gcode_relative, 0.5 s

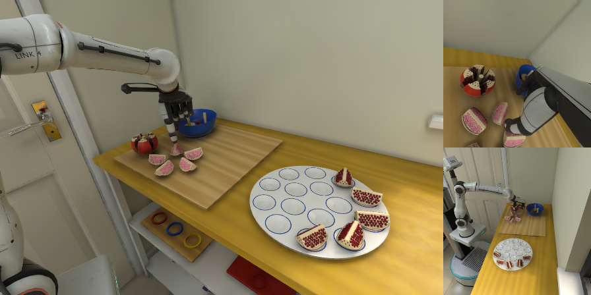R 508 415 102, 1 1 -100, 44 90 1, 50, tips 21 16 177, 21 114 178, 9 62 106, -14 57 94, -30 56 84. Base. Camera 282 -365 452, 41 77 -48, 86 -51 -9

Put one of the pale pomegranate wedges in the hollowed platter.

G91 G1 X-13.0 Y-8.3 Z-9.3 A-0.4 B0.2 C1.1 S48.2
M100 (thumb) 0.1 2.1 0.0
M100 (index) 0.0 0.8 0.0
M100 (middle) 0.0 1.2 -0.1
M100 (ring) 0.1 -0.1 1.2
M100 (little) -0.7 0.0 1.1
